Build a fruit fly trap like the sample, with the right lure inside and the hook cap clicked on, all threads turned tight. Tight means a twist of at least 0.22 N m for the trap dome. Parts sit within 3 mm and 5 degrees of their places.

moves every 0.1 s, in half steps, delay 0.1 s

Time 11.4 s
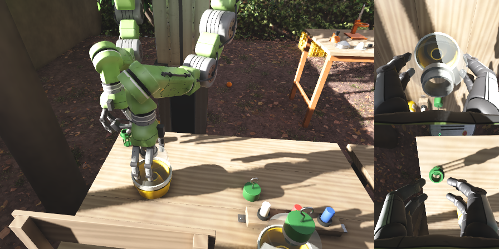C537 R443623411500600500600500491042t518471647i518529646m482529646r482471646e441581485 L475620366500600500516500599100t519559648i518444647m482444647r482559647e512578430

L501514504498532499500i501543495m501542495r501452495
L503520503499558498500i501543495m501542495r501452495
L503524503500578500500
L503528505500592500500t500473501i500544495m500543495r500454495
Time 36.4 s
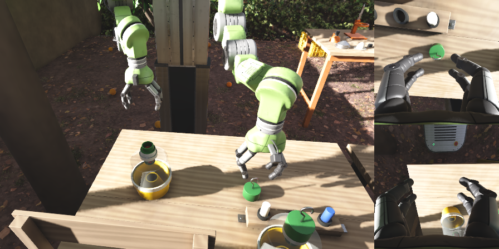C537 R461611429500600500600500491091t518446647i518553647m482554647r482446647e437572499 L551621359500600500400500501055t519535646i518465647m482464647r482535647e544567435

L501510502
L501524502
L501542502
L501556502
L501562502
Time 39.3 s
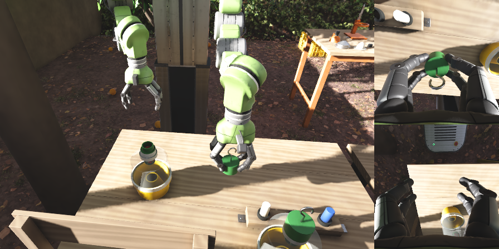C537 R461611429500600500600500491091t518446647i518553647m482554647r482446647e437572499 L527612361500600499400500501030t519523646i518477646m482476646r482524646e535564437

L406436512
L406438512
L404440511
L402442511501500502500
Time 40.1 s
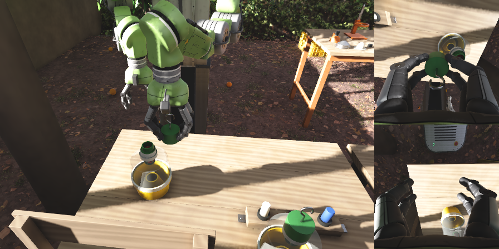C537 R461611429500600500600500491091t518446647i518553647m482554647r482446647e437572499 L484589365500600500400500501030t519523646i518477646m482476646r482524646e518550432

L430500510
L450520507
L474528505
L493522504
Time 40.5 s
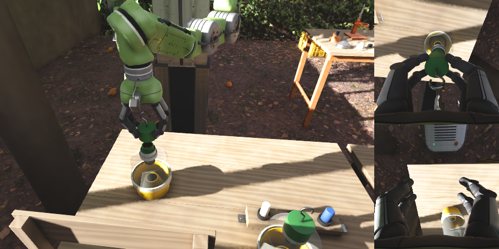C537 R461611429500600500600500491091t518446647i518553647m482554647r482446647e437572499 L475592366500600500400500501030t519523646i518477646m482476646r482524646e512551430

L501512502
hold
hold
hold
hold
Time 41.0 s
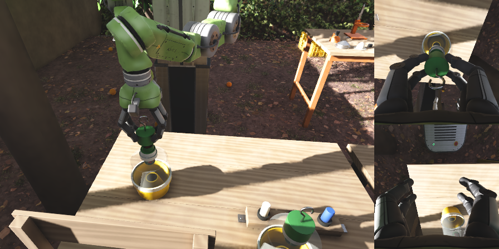C537 R461611429500600500600500491091t518446647i518553647m482554647r482446647e437572499 L475594366500600500400500501030t519523646i518477646m482476646r482524646e512553430

hold
L505498503
hold
hold
hold
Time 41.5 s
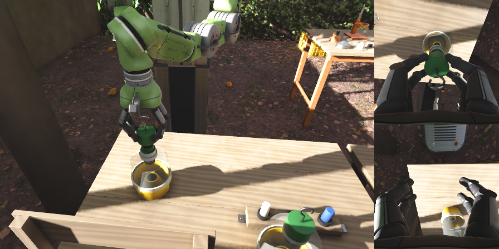C537 R461611429500600500600500491091t518446647i518553647m482554647r482446647e437572499 L475594366500600500400500501030t519523646i518477646m482476646r482524646e512553431

L500510500
L500522500
L500532500
L501534502500500500500
L501530502
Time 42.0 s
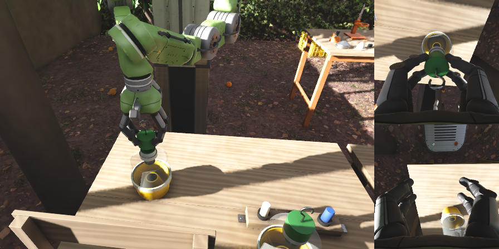C537 R461611429500600500600500491091t518446647i518553647m482554647r482446647e437572499 L475600366500600500400500501030t519523646i518477646m482476646r482524646e512556431

L501524504
L501518502
L502514501500500500500
hold
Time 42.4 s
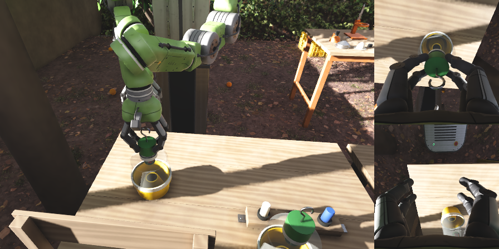C537 R461611429500600500600500491091t518446647i518553647m482554647r482446647e437572499 L475604366500600500400500501030t519523646i518477646m482476646r482524646e512559431

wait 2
Lt499488496i501518494m501518494r501480493
L501504504t499481493i501529488m501529488r501469487
L501510504t499478491i501533485m501532485r501466484
L503512503i501533485m501532485r501466484
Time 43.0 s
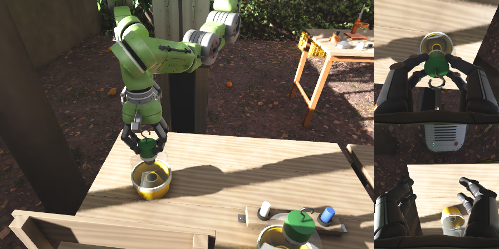C537 R461611429500600500600500491091t518446647i518553647m482554647r482446647e437572499 L475605366500600500400500501029t519522646i518477646m482477646r482524646e512559431

L503516503i501533485r501467484
L502522501i501533485m501532486r501467485
L502526501i501532486m501532486r501467485
L503530503i500533485r500468486
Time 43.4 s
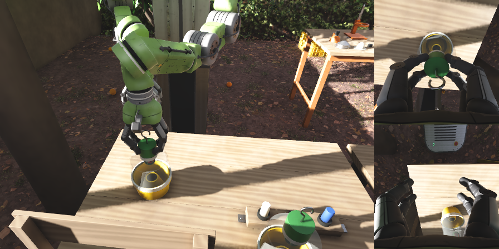C537 R461611430500600500600500491091t518446647i518553647m482554647r482446647e438572499 L475605366499600499400499502028t519522645i518477645m482477645r482523645e512560431

L503532503
L503538503
L503542503
L503546503
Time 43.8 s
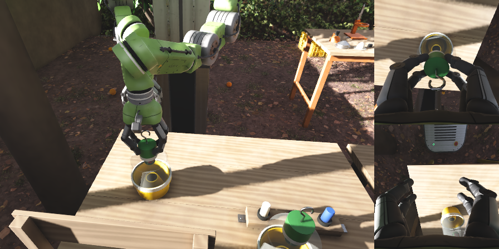C537 R461610430500600500600500491091t518446647i518553647m482554647r482446647e438572499 L475605366499600498400499501028t519522645i518477645m482477645r482523645e512560431

L503550503
R498502494 L498504494500500500500
hold
hold
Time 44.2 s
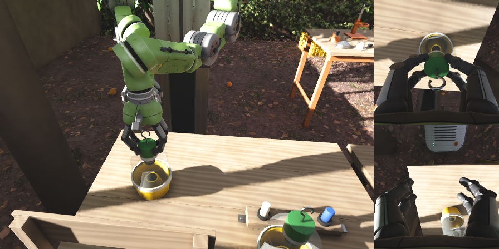C537 R461611430500600500600500491091t518446647i518553647m482554647r482446647e437572499 L474605365499600498400499501028t519522645i518477645m482477645r482523645e512560431

hold
hold
hold
L503506503
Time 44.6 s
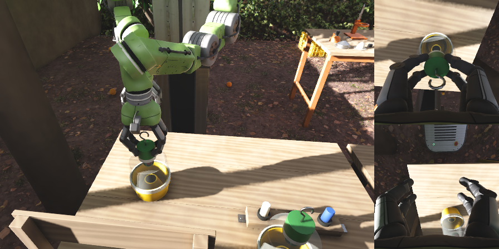C537 R461611429500600500600500491091t518446647i518553647m482554647r482446647e437572499 L474605364499600498400499501028t519522645i518477645m482477645r482523645e512560431

L503502503
L503496503
L503494503
L501492504t499481493i500530488m500529489r500471488
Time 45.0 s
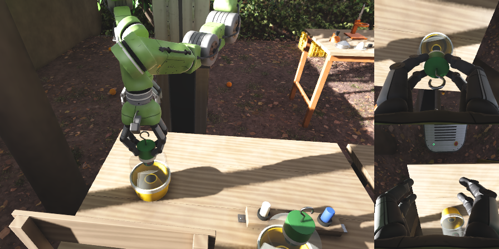C537 R461611429500600500600500491091t518446647i518553647m482554647r482446647e437572499 L474605365499600498400499501028t519522645i518477646m482477645r482523645e512560431

Lt499486495i500523491m500522492r500477491
Lr500477492
L502496501i500524491m500523492
hold
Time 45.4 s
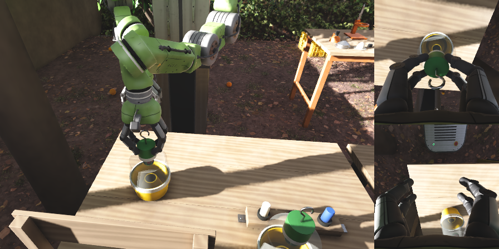C537 R461611429500600500600500491091t518446647i518553647m482554647r482446647e437572499 L474604365499600498400499501029t519522645i518477646m482477645r482524646e512559431

hold
L501502502
L501506502t499487495i500521492m500521492r500478492
L501506502t500494498i500510497m500510497r500490497
Lt500501500i500500501m500500501r500500501
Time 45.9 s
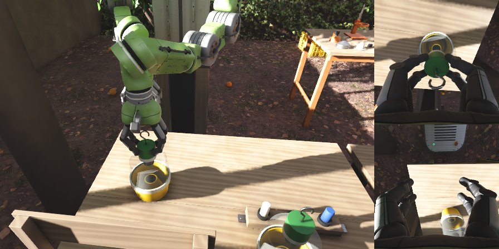C537 R461611429500600500600500491091t518446647i518553647m482554647r482446647e437572499 L474605364499600498400499501030t519523645i518477646m482477645r482524646e512560431

Li500499500m500499500r500501500
Lt500501500i500499500m500498500r500501500
Lt500501500i500498500m500498500r500501500
Lt500503500i500496500m500496500r500503500
Lt499511500i500489500m500489500r500510500
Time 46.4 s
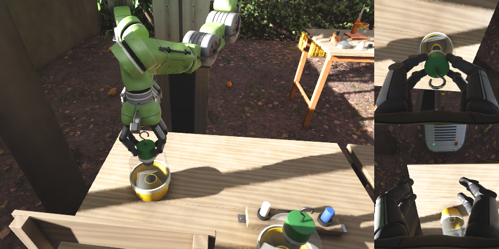C537 R461611429500600500600500491091t518446647i518553647m482554647r482446647e437572499 L474605364499600498400499501036t520526646i518473646m482473646r482527646e512560431

L503500503t499512500r500510500
Lt499507500i500493500m500494500r500506500
Lt499502501i500498500m500498501
L501488502
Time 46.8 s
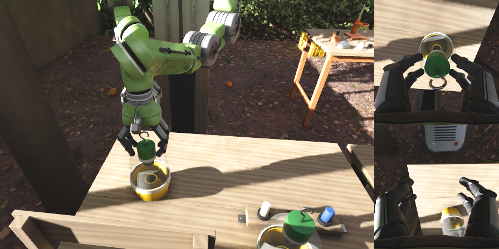C537 R461611429500600500600500491091t518446647i518553647m482554647r482446647e437572499 L474605365499600498400499501056t518536646i518464646m482464646r482536646e512560431

L501474502
L501448502
L502424501t500501500i500499500m500499500r500501500
L505414503t500507500i500493500m500493500r500507500
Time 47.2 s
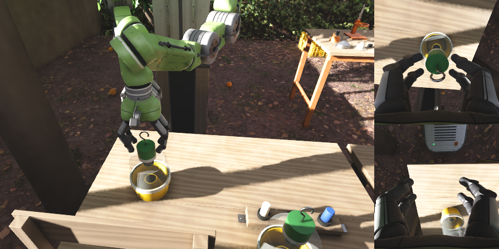C537 R461611429500600500600500491091t518446647i518553647m482554647r482446647e437572499 L474598365499600498400499501056t518536647i518464646m482464647r482536646e512555430

L510422506502500499500t500512500i500487500m500488500r500512500
L534442512t500516500i500483500m500483500r500517500
L563462519
L591486526
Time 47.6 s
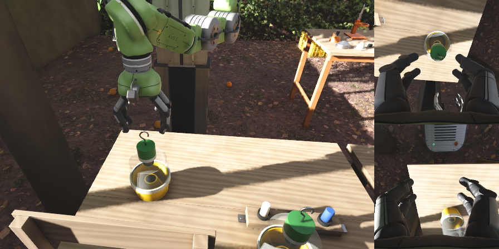C537 R460611429500600500600500491091t518446647i518553647m482554647r482446647e437572499 L481583366499600498400499501088t518552647i518448647m482449647r482551647e515546432

L607502532
Re499502498 L612516533503500497500e556500549
L607524532e551510547
L590532528e541524537
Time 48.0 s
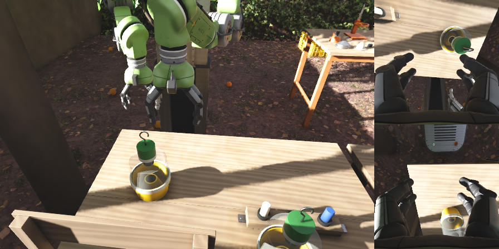C537 R461611429500600500600500491091t518446647i518553647m482554647r482446647e437572499 L500584372499600499400499502091t518554647i518446646m482446647r482554646e527548442

L570538521e530534527
L545534513
L522528507
L507516504
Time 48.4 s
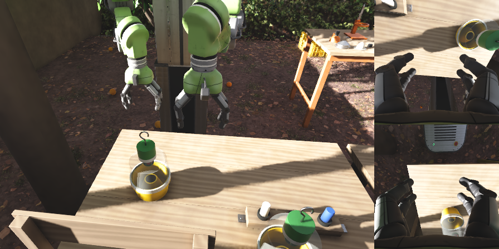C537 R461611429500600500600500491091t518446647i518553647m482554647r482446647e438573498 L513592375500600500400500502092t518554647i518446646m482446647r482554646e531554446

L503506503
hold
hold
L501500502
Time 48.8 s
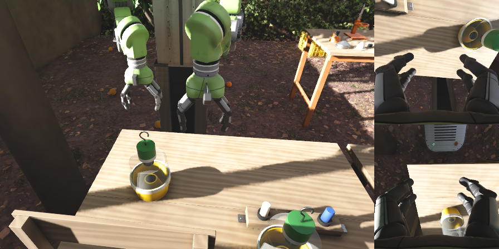C537 R461611429500600500600500491091t518446647i518553647m482554647r482446647e438573498 L513593376500600500400500502092t518554647i518446646m482446647r482554646e531554447

hold
hold
hold
hold
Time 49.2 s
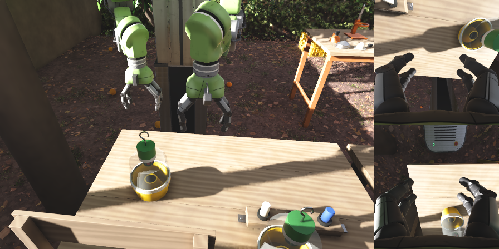C537 R461611429500600500600500491091t518446647i518553647m482554647r482446647e438573498 L513593376500600500400500502092t518554647i518446646m482446647r482554646e531554447

hold
hold
hold
hold
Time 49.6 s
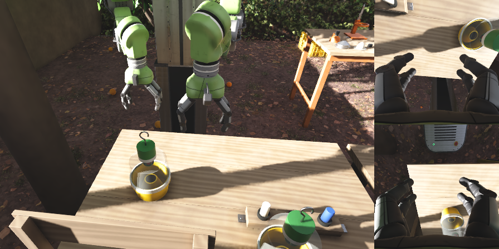C537 R461611429500600500600500491091t518446647i518553647m482554647r482446647e438573498 L513593376500600500400500502092t518554647i518446646m482446647r482554646e531554447

done
